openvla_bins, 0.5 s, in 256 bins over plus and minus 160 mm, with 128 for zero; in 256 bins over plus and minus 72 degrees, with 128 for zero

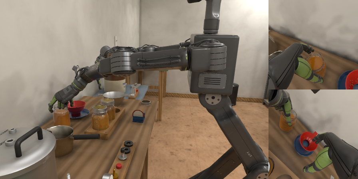R -250 -10 1208, 3 96 27, -100 4 -5, 89, tips 15 -5 124, 24 99 125, 6 98 126, -10 41 66, -21 39 59. L -368 88 1062, -28 78 57, 78 -16 61, 90, tips 15 5 125, 23 -100 126, 6 -99 125, -10 -40 66, -21 -39 60. Base. Camera 500, 1 -96 -27

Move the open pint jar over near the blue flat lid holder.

128 128 128 128 128 128 235 128 128 128 128 128 128 128 128 128 128 128 128 128 128 128 128 128 128 128 128 128 180 128 119 128 128 136 128 128 138 128 128 128 128 128 128 128 128 128 128
